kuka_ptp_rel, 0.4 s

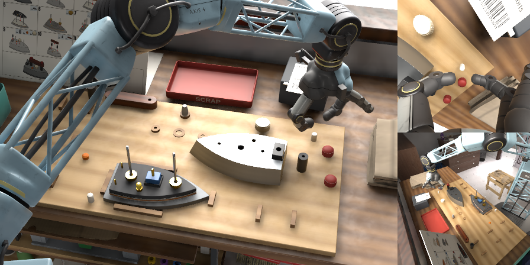R joints 32 69 -41 59 42 66 -4, 622 -675 74, 0 0 -100, 40 -92 0, 30, tips 0 -28 158, 30 125 157, 0 25 160, -30 125 157. Torso joints 520. Base. Camera -401 -324 1088, 71 -5 -71, -8 -100 -2

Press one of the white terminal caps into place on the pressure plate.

PTP_REL {A1 -0.47, A2 1.31, A3 -0.89, A4 0.56, A5 1.82, A6 -0.92, A7 -0.96}
GRIP(22.8)
SET_thumb({thumb_x 0.0, thumb_y 5.3, thumb_z -1.7})
SET_index({index_x 0.0, index_y -2.0, index_z 1.2})
SET_middle({middle_x 0.0, middle_y -8.1, middle_z -3.1})
SET_ring({ring_x 0.0, ring_y -2.4, ring_z 2.8})
